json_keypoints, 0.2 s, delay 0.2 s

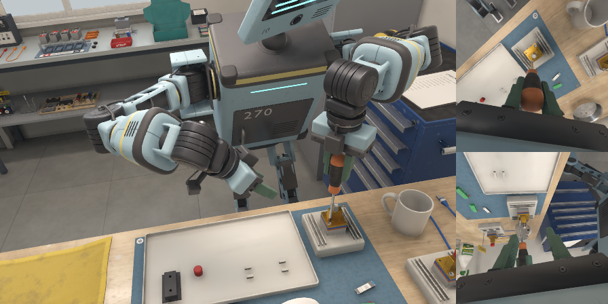R 516 -147 226, -16 64 -75, -97 -23 0, 50. L 535 8 242, 0 1 -100, 79 61 0, 29. Base. Camera 1041 -293 740, -78 11 -61, 20 98 -7
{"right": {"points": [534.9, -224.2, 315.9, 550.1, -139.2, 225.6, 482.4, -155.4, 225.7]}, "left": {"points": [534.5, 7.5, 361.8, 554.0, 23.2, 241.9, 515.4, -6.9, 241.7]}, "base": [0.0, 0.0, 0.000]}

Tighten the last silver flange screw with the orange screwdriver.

{"right": {"points": [534.7, -224.3, 315.8, 549.9, -139.2, 225.6, 482.2, -155.5, 225.6]}, "left": {"points": [517.6, -5.5, 371.3, 521.9, 5.0, 251.4, 514.9, -14.5, 251.2]}}
